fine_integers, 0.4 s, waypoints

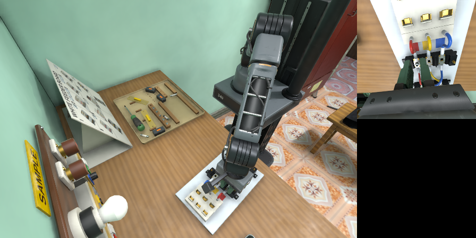R 488 304 867, 0 0 -100, 12 -99 0, 18. Base. Camera 796 447 1484, -41 -56 -72, -81 58 0
48836,30379,86650,-31342,-1900,-51,1795,0,0,0

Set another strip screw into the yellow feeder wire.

48775,24586,89725,-31343,-1686,-97,2164,2,-1,3
